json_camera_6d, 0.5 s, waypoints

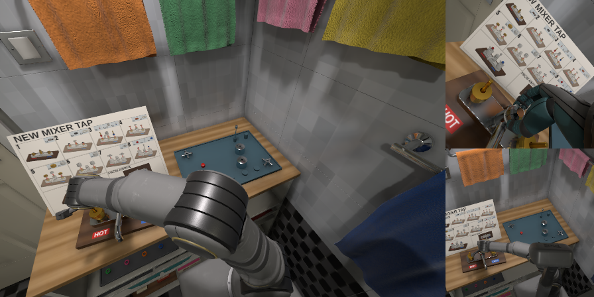R -343 166 574, -1 74 68, -38 -63 68, 24, tips 13 22 104, 21 58 105, 5 58 105. Base. Camera 622, 0 -72 -69
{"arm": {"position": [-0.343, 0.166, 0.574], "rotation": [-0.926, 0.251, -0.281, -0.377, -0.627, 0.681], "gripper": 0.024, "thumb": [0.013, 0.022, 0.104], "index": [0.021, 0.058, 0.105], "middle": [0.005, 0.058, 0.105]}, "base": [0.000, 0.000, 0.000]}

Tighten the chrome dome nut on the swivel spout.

{"arm": {"position": [-0.343, 0.166, 0.574], "rotation": [-0.928, -0.258, 0.268, 0.373, -0.641, 0.672], "gripper": 0.009, "thumb": [0.016, 0.044, 0.097], "index": [0.018, 0.044, 0.101], "middle": [0.005, 0.046, 0.101]}, "base": [0.000, 0.000, 0.000]}
